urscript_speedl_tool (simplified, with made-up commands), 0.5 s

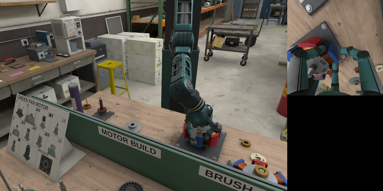R 202 526 609, 4 100 7, -100 3 2, 48, tips 0 -38 152, 23 13 152, -28 16 151. Base. Camera 1383, -1 47 88, 100 3 0

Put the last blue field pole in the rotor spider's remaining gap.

speedl(in_tool([-0.019, 0.020, -0.075, 0.00, 0.02, 0.07]), a=5)
rq_move(158)
set_thumb([0.000, 0.006, 0.001])
set_index([0.002, 0.001, 0.000])
set_middle([0.000, 0.000, 0.002])
set_base([0.000, 0.000, 0.000])
